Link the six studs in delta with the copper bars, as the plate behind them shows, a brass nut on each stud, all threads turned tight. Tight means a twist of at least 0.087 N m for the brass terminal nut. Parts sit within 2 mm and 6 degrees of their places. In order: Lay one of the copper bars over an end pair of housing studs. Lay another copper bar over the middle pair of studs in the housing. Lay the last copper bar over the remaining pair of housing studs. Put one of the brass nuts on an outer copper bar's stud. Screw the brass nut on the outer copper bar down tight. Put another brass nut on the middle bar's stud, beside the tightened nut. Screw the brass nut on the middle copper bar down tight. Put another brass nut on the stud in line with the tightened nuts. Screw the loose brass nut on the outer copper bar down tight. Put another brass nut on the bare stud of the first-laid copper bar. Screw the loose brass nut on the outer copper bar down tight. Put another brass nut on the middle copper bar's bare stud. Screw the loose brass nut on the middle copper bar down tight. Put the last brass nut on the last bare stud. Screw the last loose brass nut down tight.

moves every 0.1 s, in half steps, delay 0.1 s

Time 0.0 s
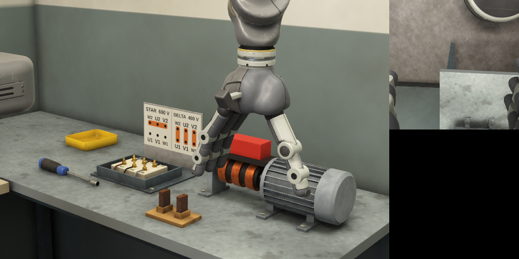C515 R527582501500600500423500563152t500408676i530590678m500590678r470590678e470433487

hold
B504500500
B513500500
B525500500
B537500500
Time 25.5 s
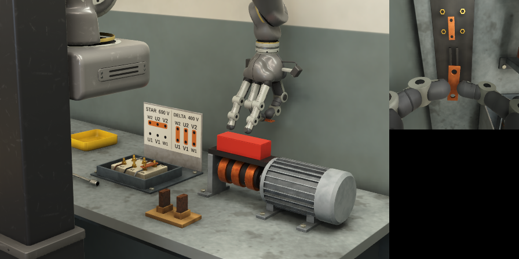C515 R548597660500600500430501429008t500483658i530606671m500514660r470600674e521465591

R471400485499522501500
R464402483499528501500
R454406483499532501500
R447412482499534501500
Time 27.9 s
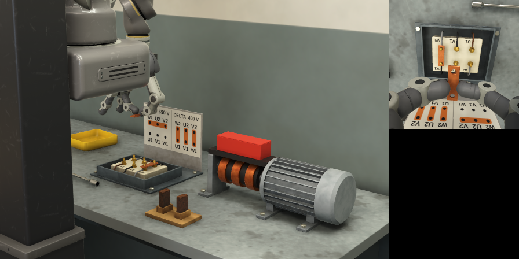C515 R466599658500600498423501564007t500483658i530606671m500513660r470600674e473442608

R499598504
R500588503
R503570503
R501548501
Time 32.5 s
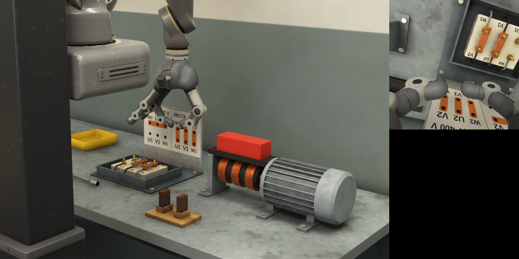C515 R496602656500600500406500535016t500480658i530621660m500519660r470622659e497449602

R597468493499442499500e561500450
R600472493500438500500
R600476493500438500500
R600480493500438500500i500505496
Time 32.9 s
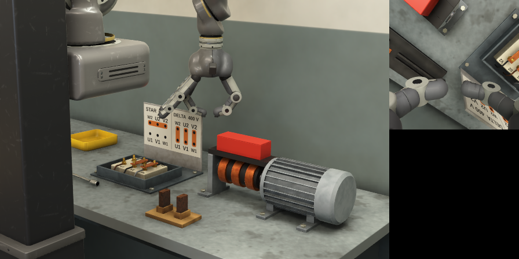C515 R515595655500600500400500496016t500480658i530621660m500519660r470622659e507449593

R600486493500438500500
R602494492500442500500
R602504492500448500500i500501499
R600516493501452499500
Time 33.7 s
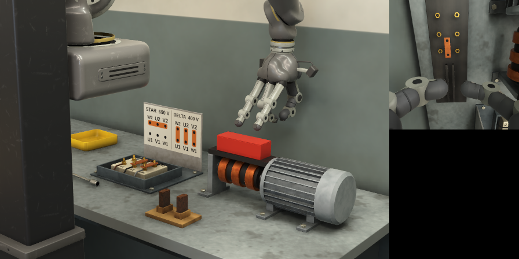C515 R559600650499600500433499426016t500480658i530625657m500519660r470622659e529468580

R521592500e531582501
R508586500
R501568501
R499548501
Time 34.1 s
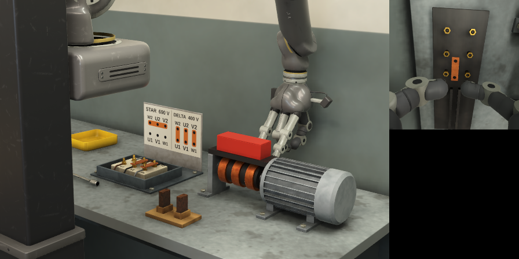C515 R565621650499600500437499423016t500480658i530625657m500519660r470622659e536488582

R497524500
hold
hold
hold
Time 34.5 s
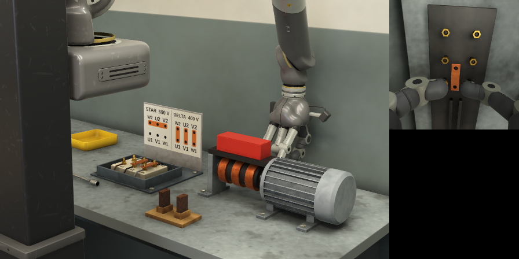C515 R565626650500600500437500423016t500480658i530625657m500519660r470622659e536490583

R500500500
R499510499
R498528496
R498540496
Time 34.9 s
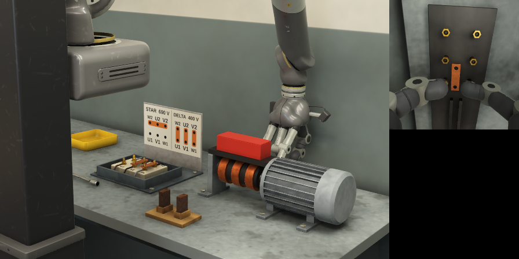C515 R565626650500600500437500423016t500480658i530625657m500519660r470622659e536490583

R497542497
R499532499
R499522499
R500512500
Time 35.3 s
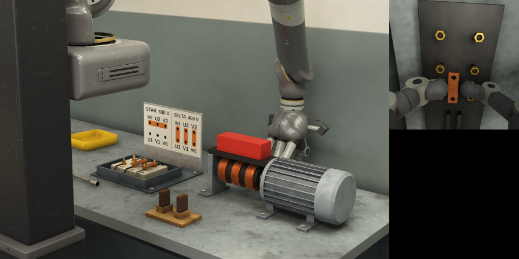C515 R564635649500600500437500423016t500480658i530625657m500519660r470622659e537496584

R500508500
R500504500
hold
Rt500504500m500495500r500503497
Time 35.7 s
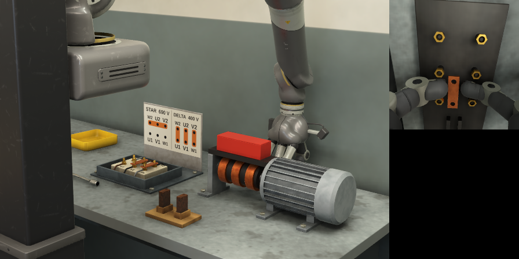C515 R564637649500600500437500423016t500480658i530625657m500519660r470622659e537498585

R500500500t500505500
Rm500495500
Rt500504500m500494500r500503497
Rt500499499m500498499
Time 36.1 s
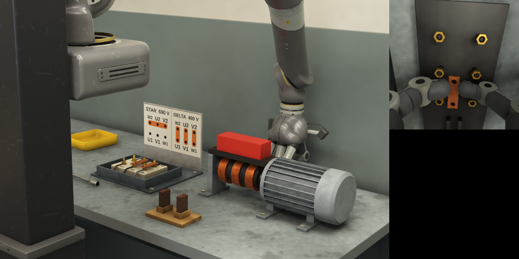C515 R564637649500600500437500423008t500483658i530625657m500514661r470622660e537498585

Rt500501498i500497502m500496497r500502499
R500500500t500502497i500493506m500495496r500497502
R500494500t500504498i500493506m500495497r500494505
R500488500i500492506r500492506
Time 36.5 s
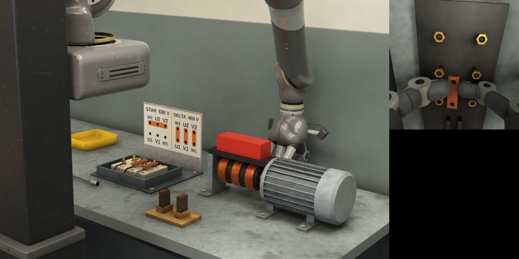C515 R564637649500600500437500423008t500483658i530622659m500514660r470621660e537498585

R500484500i500492506r500492506
R500482500i500492506r500493505
R500480500i500492505r500493505
R500480500i500492505
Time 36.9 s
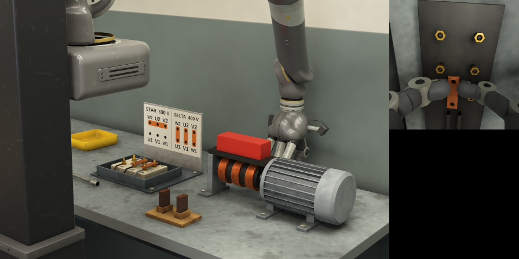C515 R564634649500600500437500423007t500483658i530612667m500514660r470612667e536495584

R500486500
Ri500494503r500499500
hold
Ri500496502r500499500
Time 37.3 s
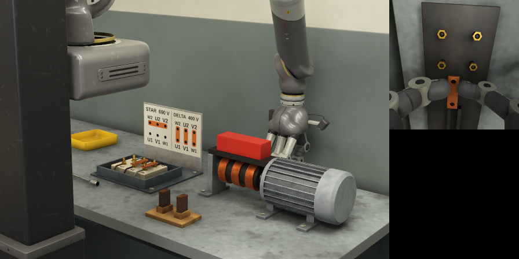C515 R564631649500600500437500423007t500483658i530604672m500514660r470606671e536493584

R499496499r500496502
R500472500
R499444501r500495502
R496420504
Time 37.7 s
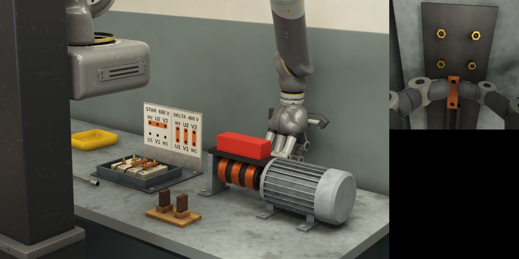C515 R564628649500600500437500423007t500483658i530600674m500514660r470603672e536491583

R489406506499504501500
R478400512499512501500e482430487
R464406516500520500500e475430491
R446418516500528500500e467430500
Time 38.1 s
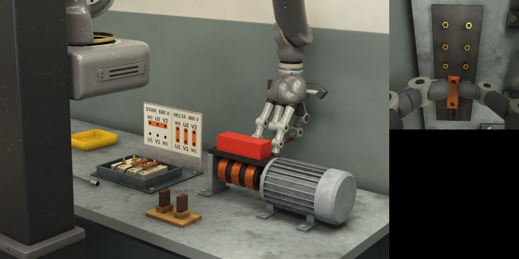C515 R562609651500600501433500425007t500483658i530600674m500514660r470600673e533476580

R427434518500536500500e461434508
R413452519499542499500e456440516
R403468518499548499500
R400482515500552500500
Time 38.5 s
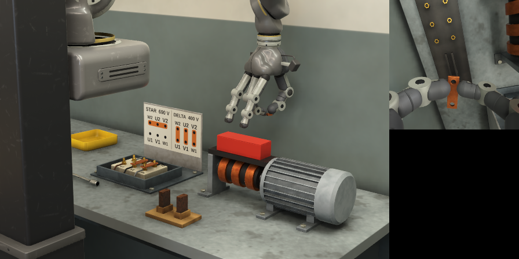C515 R546594655501600501416502446007t500483658i530600674m500514660r470600673e525461582

R397492512500554500500
R399500511499556499500
R396508511500558497500
R397514510501558499500
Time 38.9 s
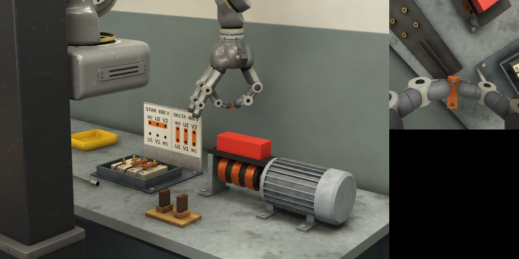C515 R524591659503600500401503485007t500483658i530600674m500514660r470600673e513452590

R397516507500556500500
R400522504499554499500
R401526505499552499500
R401530505500546500500
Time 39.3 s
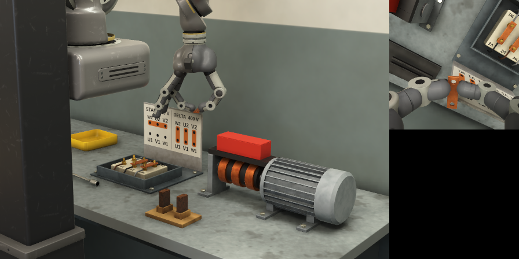C515 R501595661504600498404505528007t500483658i530600674m500514660r470600673e499449600

R404534502500540500500
R405538501500532500500
R405542501500524500500
R409550499500516500500
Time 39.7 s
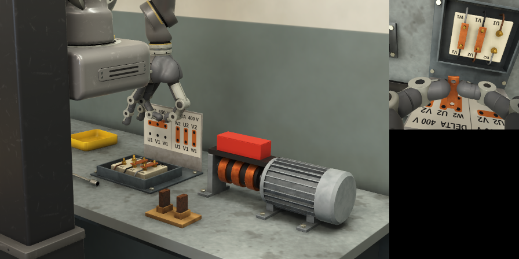C515 R479603662504600497418505557007t500483658i530600674m500514660r470600673e485451611

R418556499500508500500
R429562498
R445562499500500500500
R464554498
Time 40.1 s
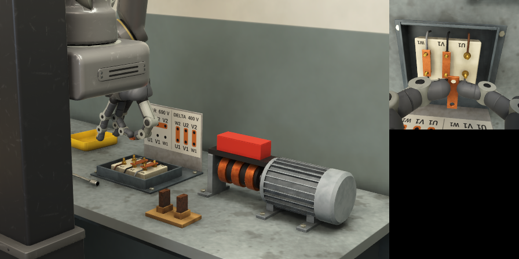C515 R461615662504600496423506563007t500483658i530600674m500514660r470600673e473459621

R484542499
R496522499
hold
hold
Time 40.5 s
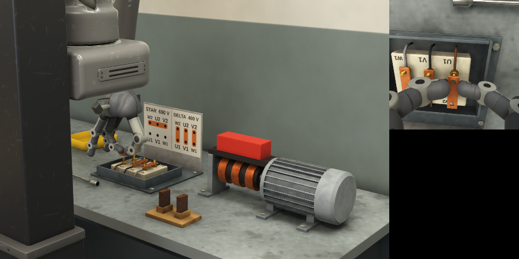C515 R456625662504600495423506563007t500483658i530600674m500514660r470600673e468466626

hold
R500500500
R500502500
R500506500
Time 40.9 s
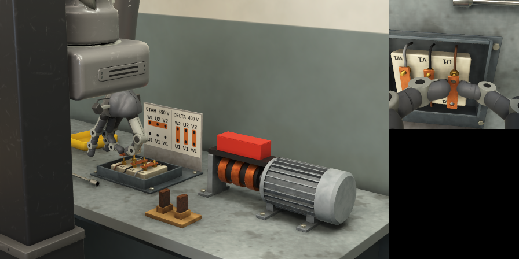C515 R456625662504600496423506563007t500483658i530600674m500514660r470600673e468466626

R500508500
R500506500
R500504500
R500504500
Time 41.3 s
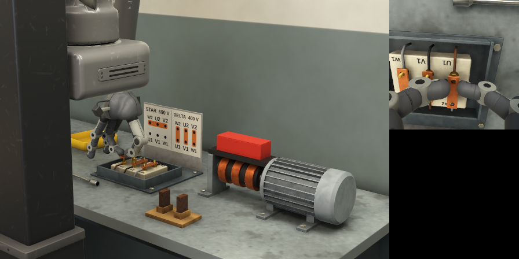C515 R456626662504600496423506563007t500483658i530600674m500514660r470600673e468467627

R500504500
R500504500
hold
hold
